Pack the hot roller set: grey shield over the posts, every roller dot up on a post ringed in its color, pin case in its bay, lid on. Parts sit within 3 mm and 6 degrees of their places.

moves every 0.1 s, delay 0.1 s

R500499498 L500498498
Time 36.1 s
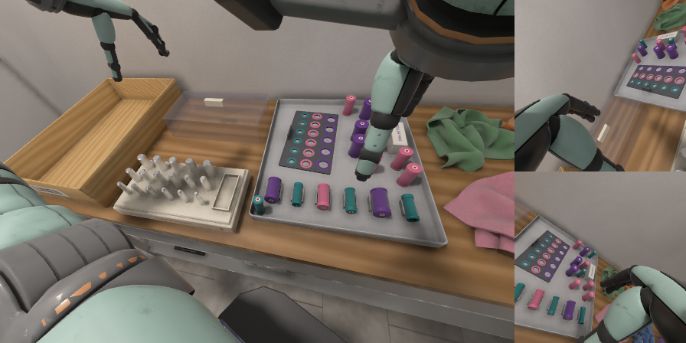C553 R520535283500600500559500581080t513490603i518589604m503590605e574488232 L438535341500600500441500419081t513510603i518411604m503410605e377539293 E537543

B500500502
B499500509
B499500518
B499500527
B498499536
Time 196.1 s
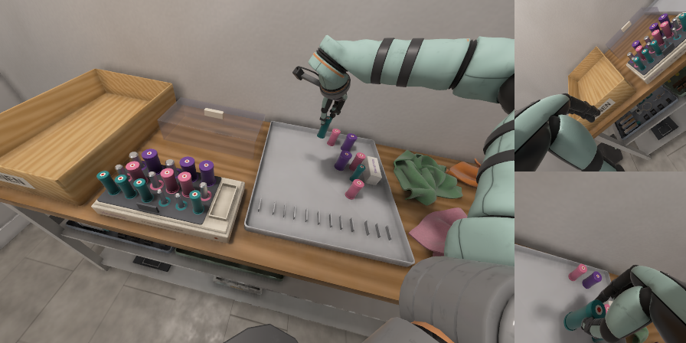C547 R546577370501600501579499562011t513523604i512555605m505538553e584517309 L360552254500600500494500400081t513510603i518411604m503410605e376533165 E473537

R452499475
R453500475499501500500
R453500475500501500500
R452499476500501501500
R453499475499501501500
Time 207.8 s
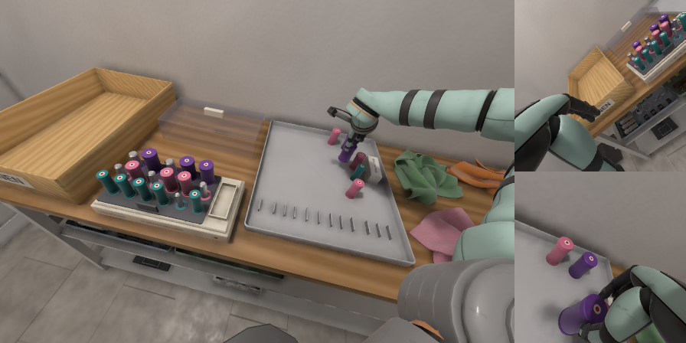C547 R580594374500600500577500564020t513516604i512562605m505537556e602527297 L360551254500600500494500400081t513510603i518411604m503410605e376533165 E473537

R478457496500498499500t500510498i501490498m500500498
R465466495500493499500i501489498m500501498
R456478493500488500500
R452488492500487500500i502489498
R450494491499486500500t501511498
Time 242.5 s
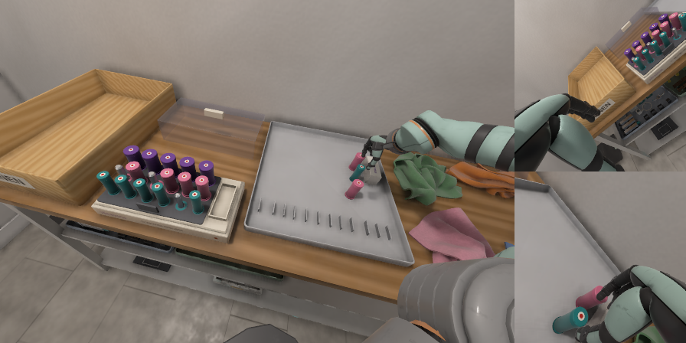C547 R589602360500600499509501600027t513512605i512567606m506536562e617532274 L360552254500600500494500400081t513510603i518411604m503410605e376533165 E473537

hold
hold
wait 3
R499499499
hold
hold
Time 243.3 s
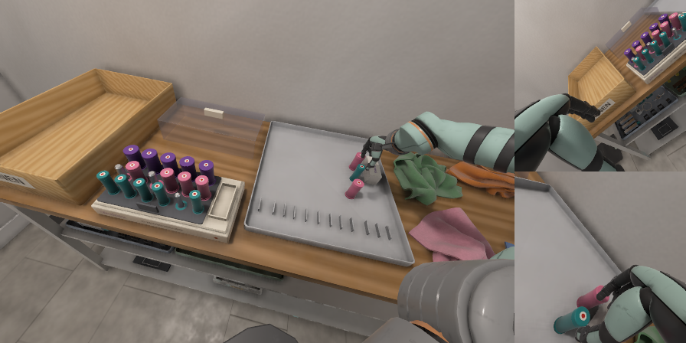C547 R589602360500600500509500600027t513512605i512567606m506536562e617532274 L360552254500600500494500400081t513510603i518411604m503410605e376533166 E473537

hold
R500506499501499500500t500502500i500498500
R500514498t500506499i501494499m500500499
R500515499t500502500i500498500m499500500
R500513499t500503500i500497500
R500507499t499500500i500501500m500500501
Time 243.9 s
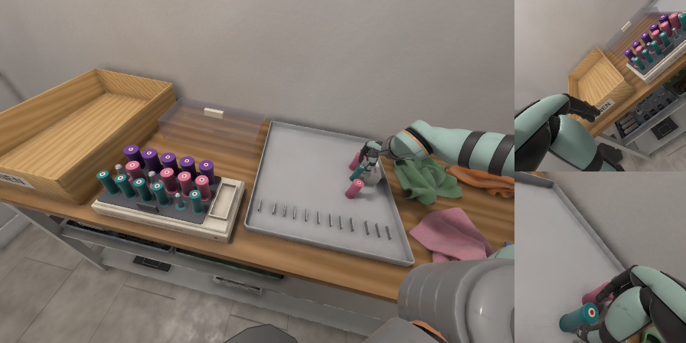C547 R589608360500600500509500600022t513515604i513563605m505536562e616532276 L360552254500600500494500400081t513510603i518411604m503410605e376533166 E473537

Rt499500500
Rt500499500
hold
Rt501503500i500498500
Rt500505500i500496500
Rt500505500i500496500
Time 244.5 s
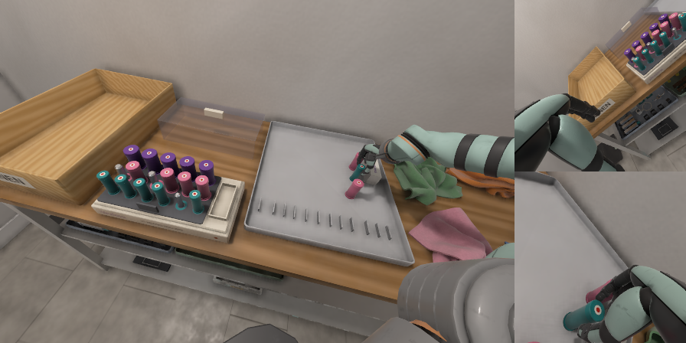C547 R589609360500600500509500600019t513518605i513562605m505536563e616532277 L360552254500600500494500400081t513510603i518411604m503410605e376533165 E473537

Rt500505500i500496500
Rt500504500i500496500
Rt500504500i500496500
Rt500504500i500496500
Rt500502499i500498499
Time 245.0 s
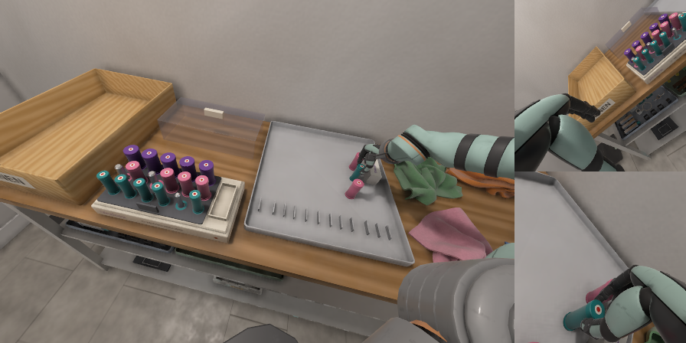C547 R589609360500600500509500600012t513523605i513557605m505536563e616532277 L360552254500600500494500400081t513510603i518411604m503410605e376533166 E473537

Rt500506498i500494498m500500498
Rt501510497i501491497m500500497
R500497499i502490498
R500488499m500500497
R500476499i501491498m500500497
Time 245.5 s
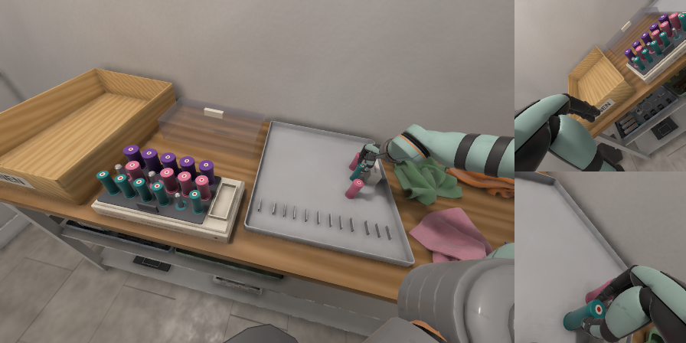C547 R589607360500600500509500600010t513524604i514556605m505536559e616532276 L360552254500600500494500400081t513510603i518411604m503410605e376533165 E473537

R500463499
R499453499m500500497
R492450500
R482453500
R469462501500497500500m500500498
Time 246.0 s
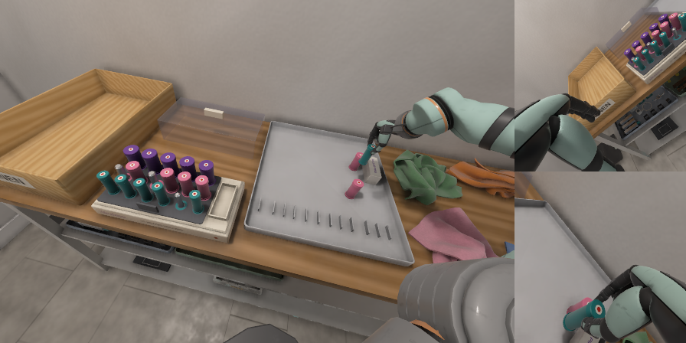C547 R584584360500600501509499600010t513524604i513556605m506536555e617531271 L360552254500600500494500400081t513510603i518411604m503410605e376533166 E473537

R459472502500494500500
R452484502500493500500
R449493501500493500500m500501499
R449497500500492500500
R449499499500492501500
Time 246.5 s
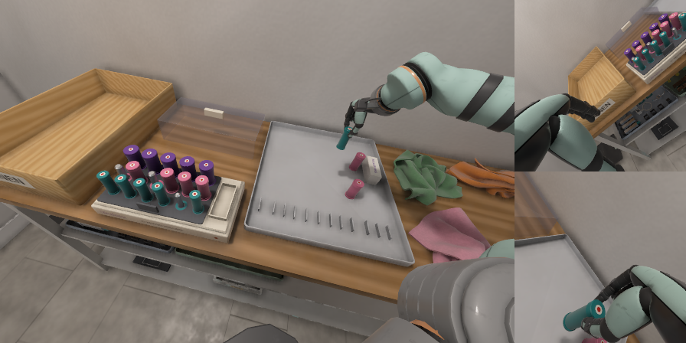C547 R558576361501600500496500600010t513524604i513556605m506537553e612527284 L360552254500600500494500400081t513510603i518411604m503410605e376533165 E473537

R448499497500493501500
R449499495500493500500
R449498493500492500500e477493528
R450498491500492501500e475492526
R450498488500493501500
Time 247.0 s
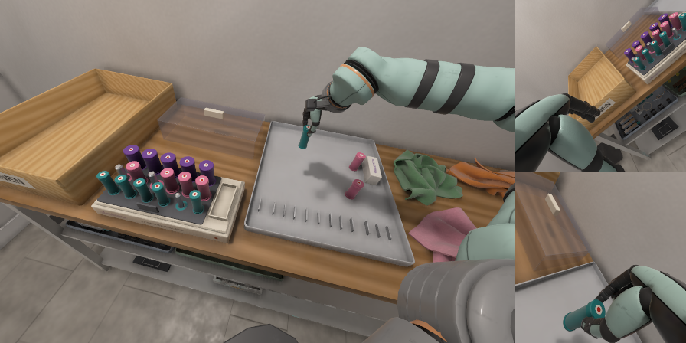C547 R530577359501600500481500598010t513524604i513556605m506537553e600524299 L360552254500600500494500400081t513510603i518411604m503410605e376533165 E473537

R450499486500493501500
R451498483500492501500
R453499481500492500500
R454499479500493500500
R454498477500493501500e465492517
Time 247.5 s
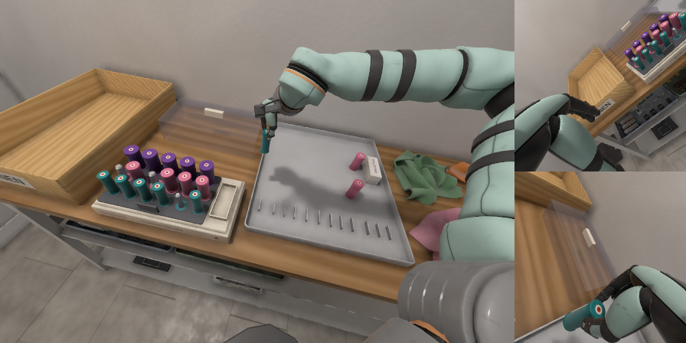C547 R502577349501600500468500595010t513524604i513556605m506537553e583521312 L360552254500600500494500400081t513510603i518411604m503410605e376533165 E473537

R455498474500492501500
R457498472500492501500
R458499471500492501500
R459499470500493501500
R460498469500493501500
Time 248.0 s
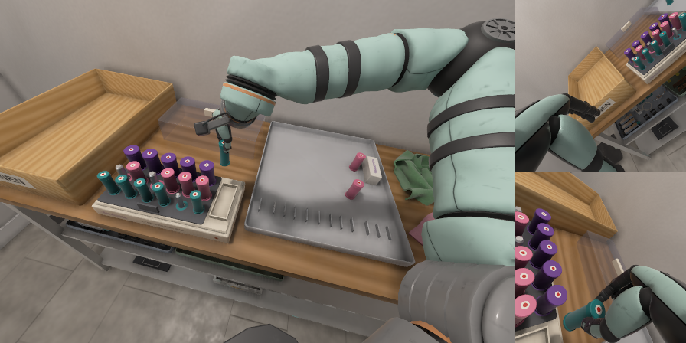C547 R478577334500600500455500589010t513524604i513556605m506537553e562518319 L360552254500600500494500400081t513510603i518411604m503410605e376533165 E473537

R460498468500492500500
R462498469500493500500
R466500472500494501500
R477504480500495501500
R488507489
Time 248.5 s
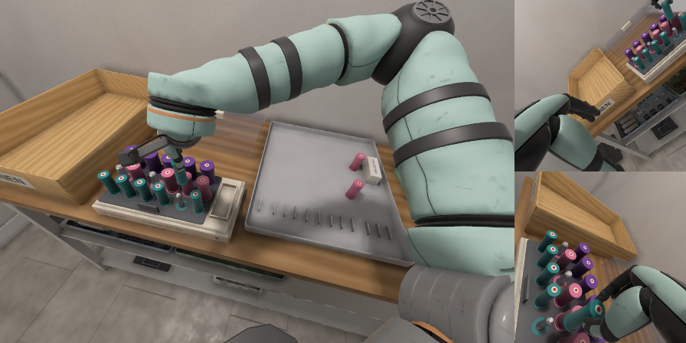C547 R458578319501600501444500583010t513524604i513556605m506537553e542517320 L360552254500600500494500400081t513510603i518411604m503410605e377533165 E473537

R496504495
hold
hold
hold
hold
hold
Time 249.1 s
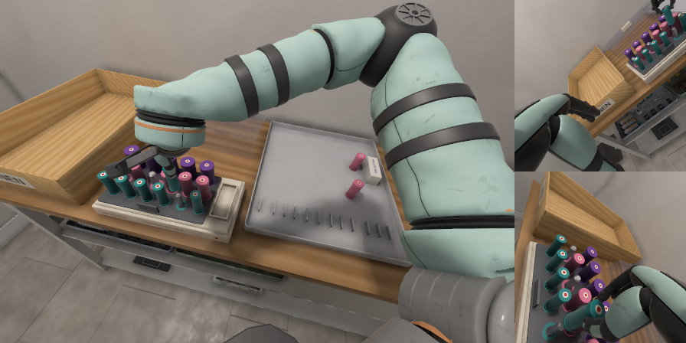C547 R457579318500600500444500583010t513524604i513556605m506537553e540517320 L360552254500600500494500400081t513510603i518411604m503410605e376533165 E473537

R502499500
R503499500
hold
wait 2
R501505499
R501512500
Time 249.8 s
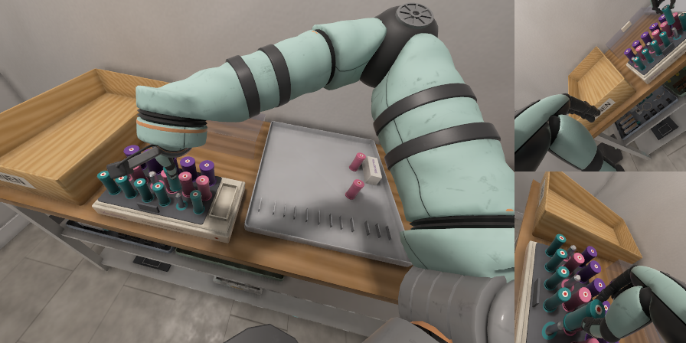C547 R457580318500600501444500583010t513524604i513556605m506537553e540518320 L360552254500600500494500400081t513510603i518411604m503410605e376533165 E473537

R501514500
R501512500
R501511499
R502513499
R502517499
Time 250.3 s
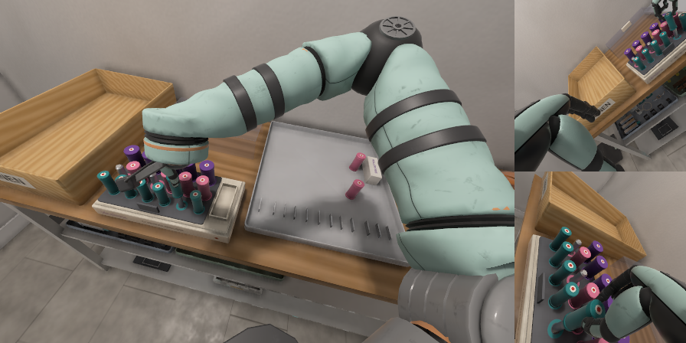C547 R457588318500600500444500583010t513524604i513556605m506537553e538522322 L360552254500600500494500400081t513510603i518411604m503410605e376533165 E473537

R501520500
R501518500
R501513499
R502507500
hold
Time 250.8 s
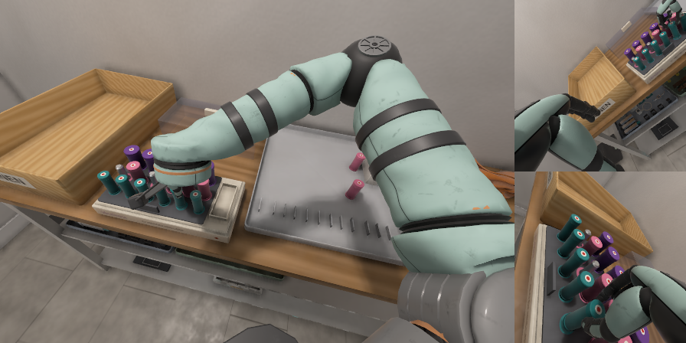C547 R457597318500600500444500583010t513523604i513556605m506537553e536527323 L360552254500600500494500400081t513510603i518411604m503410605e376533165 E473537

Rt499510498
R501499500
hold
hold
R501500500t500505499i500495499
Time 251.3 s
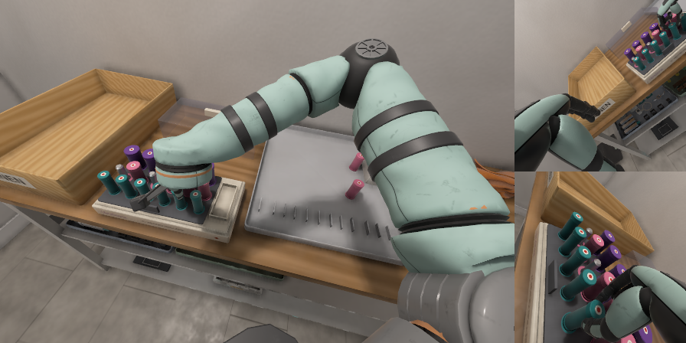C547 R457597318500600500444500583011t512523604i513556605m506537553e536527323 L360552254500600500494500400081t513510603i518411604m503410605e376533165 E473537

R501501500t501500500i500501500
Rt500499500
R502497500t500499500i500502500
R502490499t500498500i500502500
R502482500t500498500i500503500
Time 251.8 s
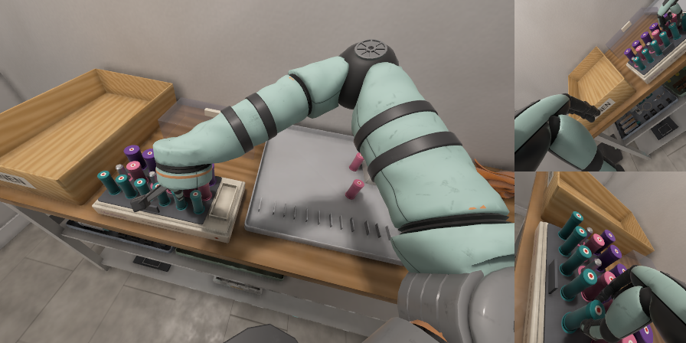C547 R457597318500600500444500583014t513521605i513558605m506537553e537527323 L360552254500600500494500400081t513510603i518411604m503410605e376533165 E473537

R506475503t500492500i500508500m500499503
R514474507i500507500m500499506
R528481516500503500500m500499506
R540491525500506500500m500500505
R545497529500507500500m500500504
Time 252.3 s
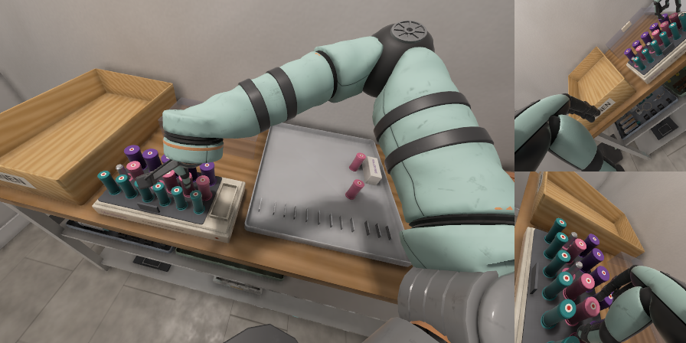C547 R466587324500600501446499584025t512513605i513565605m506536559e551521322 L360552254500600500494500400081t513510603i518411604m503410605e377533165 E473537

R546499530500508500500
R547499529500508500500
R547499528500508499500
R547499527500507499500
R547499526500507500500
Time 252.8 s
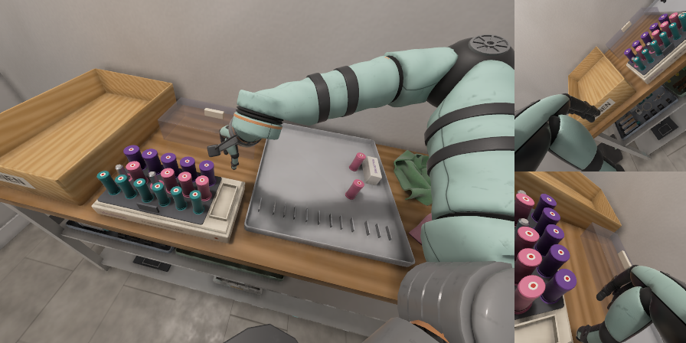C547 R491587340500600500459500591025t512513605i513566605m505536562e576523316 L360552254500600500494500400081t513510603i518411604m503410605e376533165 E473537

R548498525500508500500
R549499524500508499500
R550499522500508499500
R550499521500507500500
R550498520500507500500
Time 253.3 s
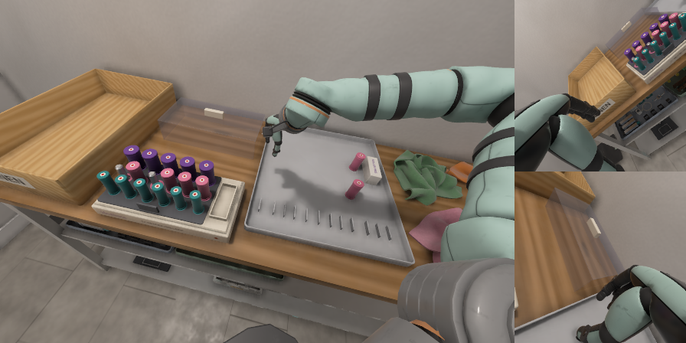C547 R517587353500600500473500596025t512513605i513566605m505536562e595526305 L360552254500600500494500400081t513510603i518411604m503410605e376533165 E473537

R551498519500508499500
R551499517501508499500
R551499516501507500500
R552498515500507500500
R552498513500508500500
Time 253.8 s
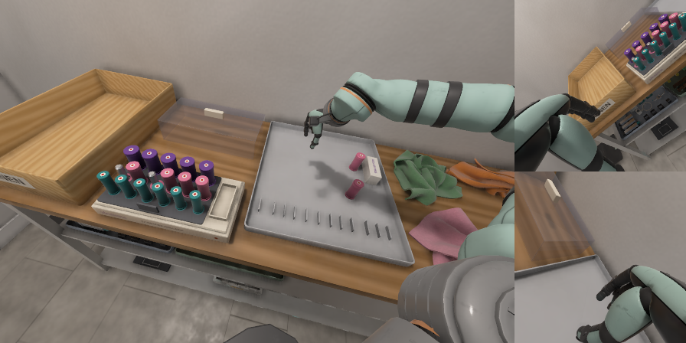C547 R545587364499600500486500599025t512513605i513566605m505536562e606527292 L360552254500600500494500400081t513510603i518411604m503410605e376533165 E473537

R552498512500508500500
R553499511500508499500
R553499510501507499500
R553500509501507500500
R550505508500507500500e505504492
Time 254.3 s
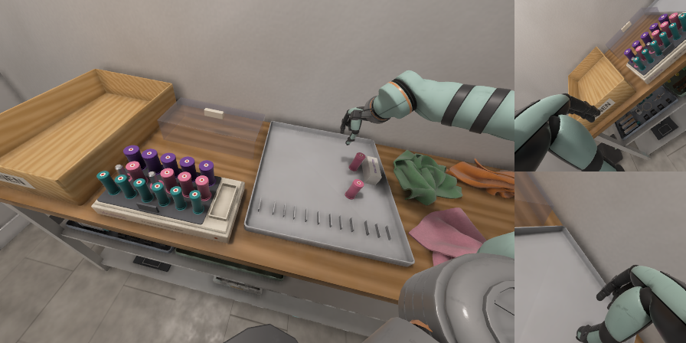C547 R575587370499600500500500600025t512513605i513566605m505536562e612528283 L360552254500600500494500400081t513510603i518411604m503410605e376533165 E473537

R545511507500507499500e503505497
R533522506
R522530503500502500500
R511527501
R503519500
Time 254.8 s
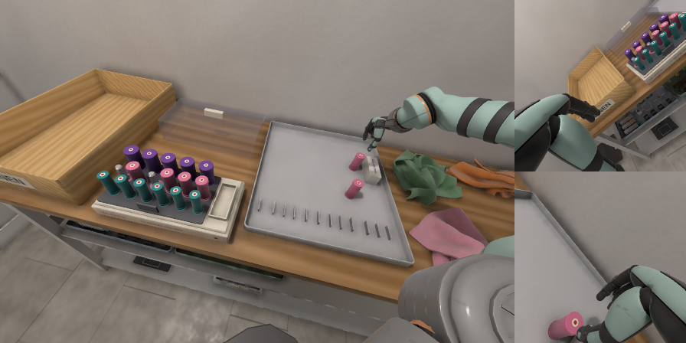C547 R593598374499600499509501600025t512513605i513566605m505536562e612529284 L360552254500600500494500400081t513510603i518411604m503410605e376533165 E473537

R500509499
hold
R500499498
hold
R500500499
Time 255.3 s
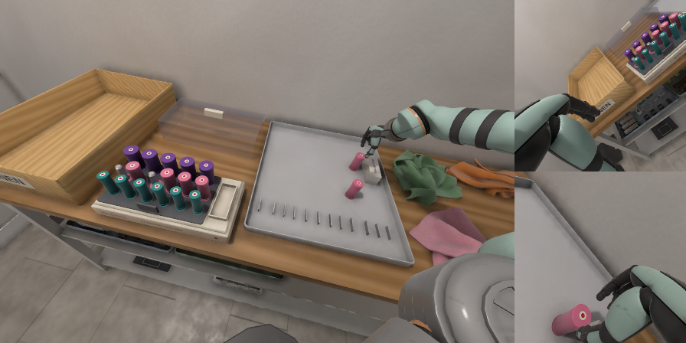C547 R594602374499600500509500600025t512513605i513566605m505536562e611529285 L360552254500600500494500400081t513510603i518411604m503410605e376533165 E473537

R500507499501500499500
R499514499
R499515499
R500513499
R500507499
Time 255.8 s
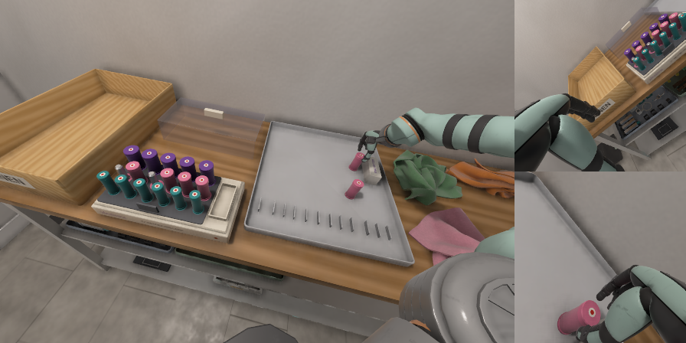C547 R593608374500600500509500600025t512513605i513566605m505536562e610530288 L360552254500600500494500400081t513510603i518411604m503410605e376533165 E473537

hold
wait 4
R500498499
R499498499
hold
hold
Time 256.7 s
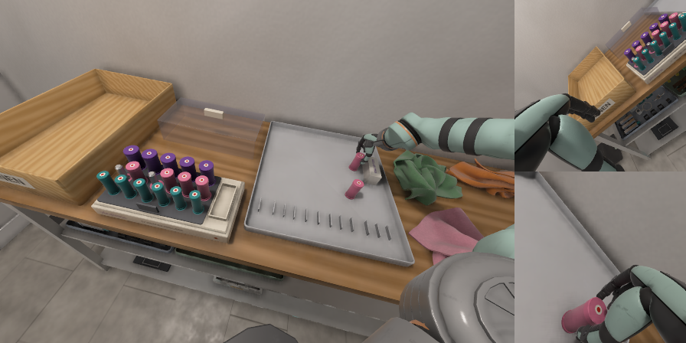C547 R593610374500600501509499600025t512513605i513566605m505536562e610530288 L360552254500600500494500400081t513510603i518411604m503410605e376533165 E473537

hold
Rt500506500i500495500
hold
hold
Rt500505500i500496501
Rt500505500i500496501
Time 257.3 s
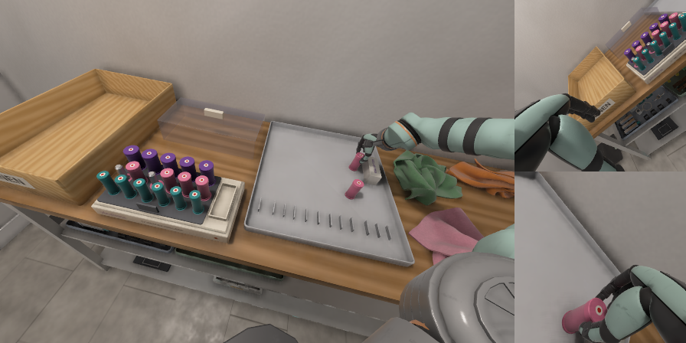C547 R593610374500600501509499600017t513519605i513561605m506536562e610530288 L360552254500600500494500400081t513510603i518411604m503410605e376533165 E473537

Rt500505500i500495500
Rt500503499i500496499
Rt501507498i501492498m500500498
Rt501512497i502489497m500500497
hold
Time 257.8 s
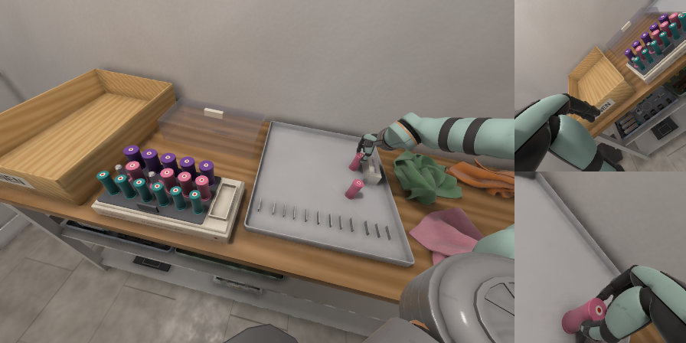C547 R593610374500600501509499600014t513520605i513559605m506536561e610530288 L360552254500600500494500400081t513510603i518411604m503410605e376533165 E473537

R500493498t501512497i501488497m500500497
R500482498m500500497
R500470499i501489497
R500458499m500500497
R496452498
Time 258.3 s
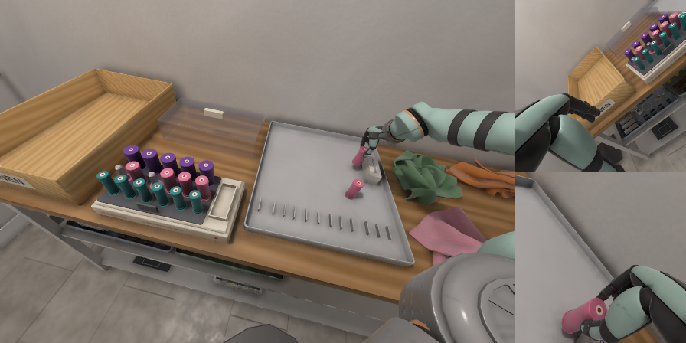C547 R593598374500600501509499600014t513521604i513558605m506536556e612529283 L360552254500600500494500400081t513510603i518411604m503410605e376533165 E473537

R489451497
R479457494m500501498
R467465491500498500500
R458477488500497500500e498501505
R453488487499496500500e496502510
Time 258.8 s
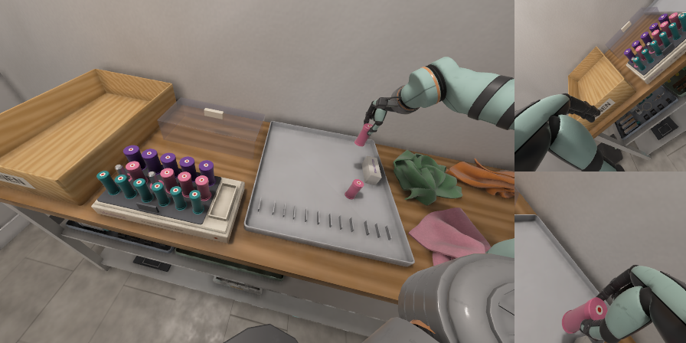C547 R579578370500600501506499600014t513521604i513558605m506537554e613528281 L360552254500600500494500400081t513510603i518411604m503410605e376533166 E473537

R451495487499496500500
R451498487500496500500
R451498486500496500500
R451498486500496501500
R451499486500496501500
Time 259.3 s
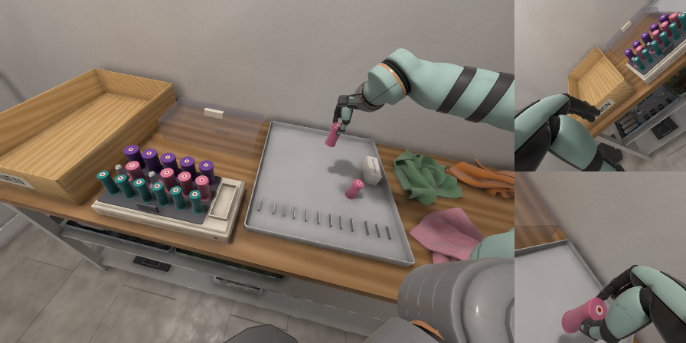C547 R551577363501600501499499600014t513521604i513559605m506537554e608526290 L360552254500600500494500400081t513510603i518411604m503410605e376533165 E473537

R452499486500495500500
R452499486500495500500
R451498487500496501500
R451498487500496501500e471492526
R451498486500496500500e468492526
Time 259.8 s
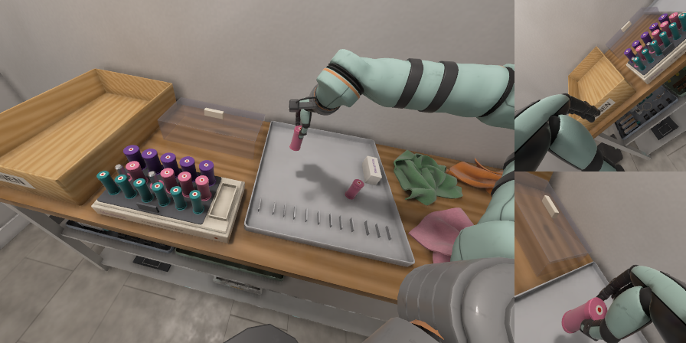C547 R524577356501600501491499600014t513521604i513559605m506537554e595524303 L360552254500600500494500400081t513510603i518411604m503410605e376533165 E473537

R452498486500496500500e465494525
R452499486499496501500
R452499486500496501500
R452498487500496501500
R452498486500496501500
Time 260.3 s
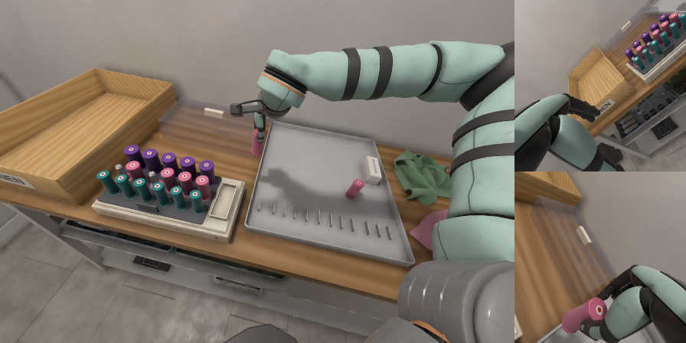C547 R497577348501600500484500599014t513521604i513559605m506537554e574521316 L360552254500600500494500400081t513510603i518411604m503410605e376533165 E473537

R452498486500496500500
R452499487500496500500
R452499487500495501500
R452498486500495501500
R453498486501496501500
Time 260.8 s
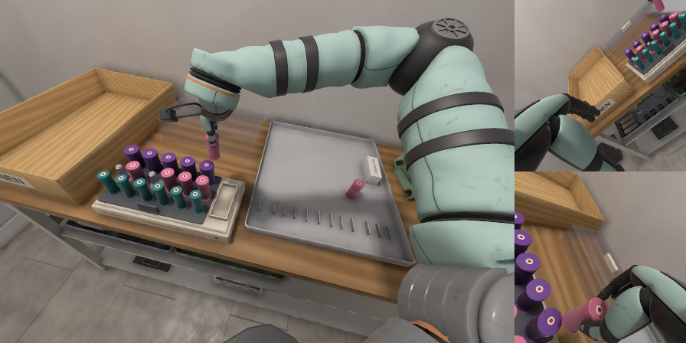C547 R469577341501600500476501597014t513521604i513559605m506537554e549520321 L360552254500600500494500400081t513510603i518411604m503410605e376533165 E473537

R453498487501496501500
R452498487500496501500
R454498487500496501500
R457499488501496501500
R466501491501497501500
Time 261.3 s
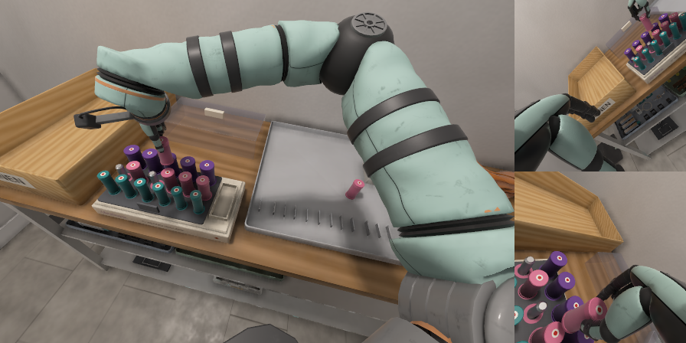C547 R443577334501600500469500595014t513521604i513559605m506537554e524521318 L360552254500600500494500400081t513510603i518411604m503410605e376533165 E473537

R479506494
R491506498
R499502500500499501500
R502499500500499501500
hold
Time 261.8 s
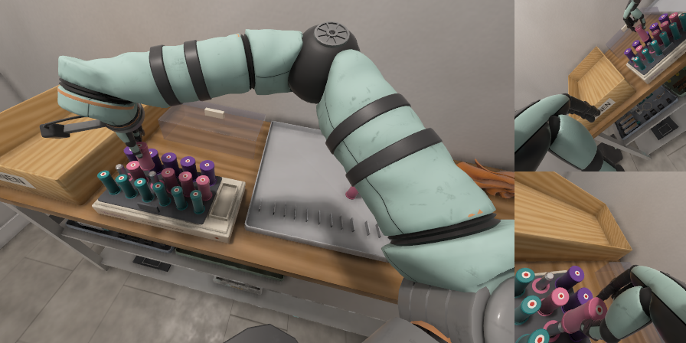C547 R436579332501600500467500594014t513521604i513559605m506537554e519523316 L360552254500600500494500400081t513510603i518411604m503410605e376533165 E473537

hold
hold
hold
R503498500
hold
hold
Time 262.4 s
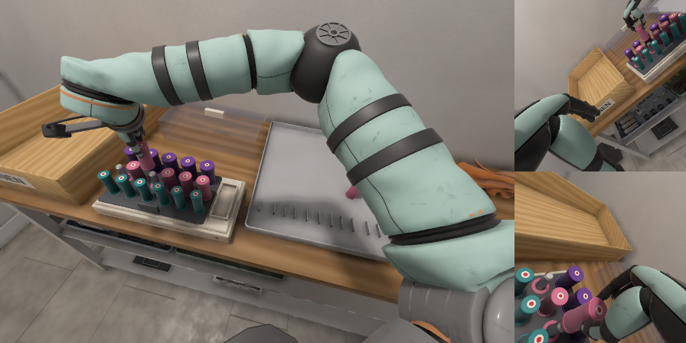C547 R437579333500600500467500594014t513521604i513558605m506537554e519523317 L360552254500600500494500400081t513510603i518411604m503410605e376533165 E473537

hold
R501506499
R502512500
R502513500
R502512499
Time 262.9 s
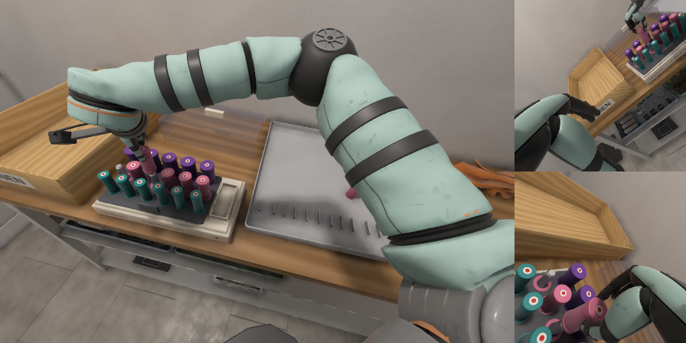C547 R437584333500600500467500594014t513521604i513559605m506537554e519526317 L360552254500600500494500400081t513510603i518411604m503410605e376533165 E473537

R502511499
R502512499
R502517499
R501520500
R501518500
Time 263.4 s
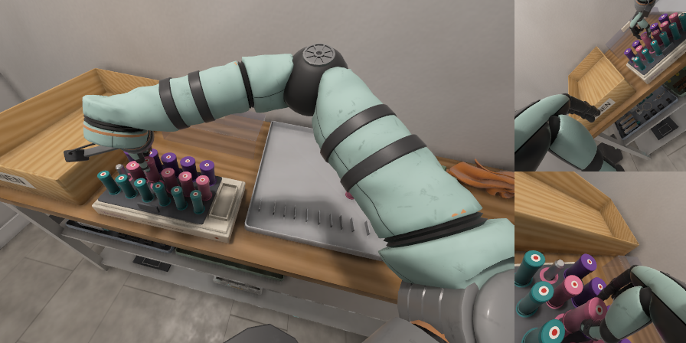C547 R437593333500600500467500594014t513521604i513559605m506537554e517531318 L360552254500600500494500400081t513510603i518411604m503410605e376533165 E473537

R502513499
R502506499
hold
hold
hold
R501499500t500506499i501494499
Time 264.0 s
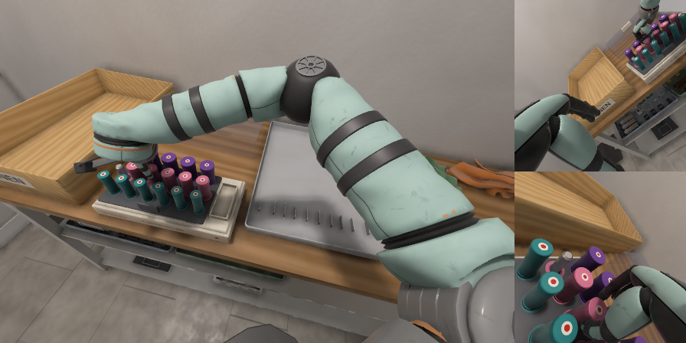C547 R437597333500600500467500594014t513521604i513559605m506537554e517533319 L360552254500600500494500400081t513510603i518411604m503410605e376533165 E473537

Rt499500500i500499500
Rt500499500i500501500
R502496499t500499500i500502500
R502489499t500498500i500502500e500499500
R502482500t500497500i500502500e502496500
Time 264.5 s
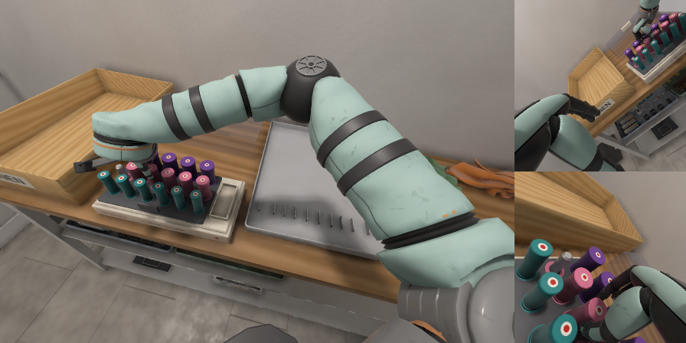C547 R437596333500600500467500594018t512519605i513561606m506537554e517532319 L360552254500600500494500400081t513510603i518411604m503410605e377533165 E473537

R507477501
R515475504m500500503
R529482510500502500500m500500505
R544492514500504500500m500500505
R551496516500505500500m500500505
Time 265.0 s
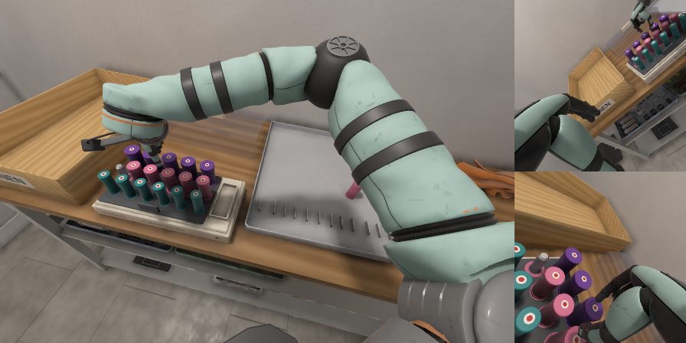C547 R449587337500600501470499595021t512516605i513562606m506537558e530526321 L360552254500600500494500400081t513510603i518411604m503410605e377533165 E473537

R552498516500505500500m500500504
R552499515500505500500
R552499514499505499500
R553499512499505499500
R554499511500505499500
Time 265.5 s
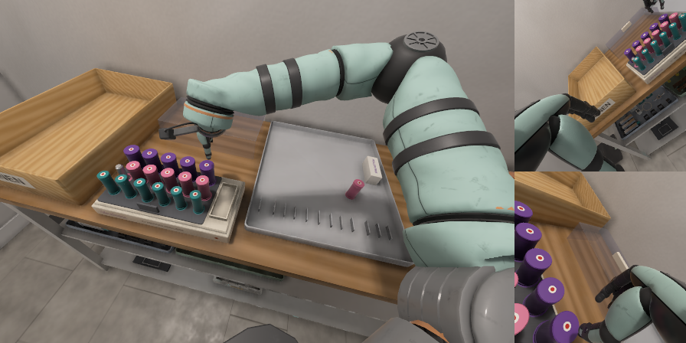C547 R477586345500600501478499598021t512516605i513563606m506537562e556524322 L360552254500600500494500400081t513510603i518411604m503410605e376533165 E473537

R554499509500505499500
R554499507500505500500
R554500506500505500500
R555500505499505499500
R554499503499504499500
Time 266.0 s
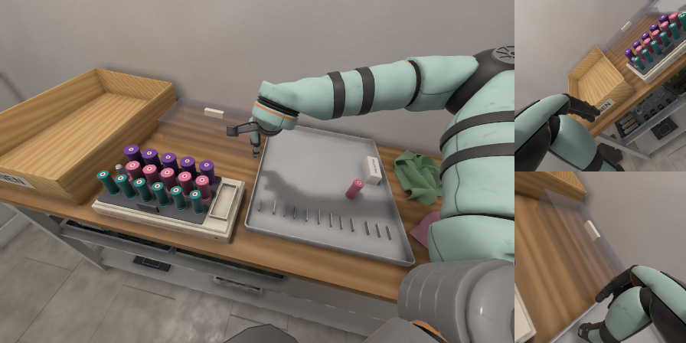C547 R506586349500600501487499599021t512516605i513563606m506537562e582524314 L360552254500600500494500400081t513510603i518411604m503410605e376533165 E473537

R554499501500505499500
R554499499500505500500
R554498498500505500500
R553498496500505499500
R553499495499505499500
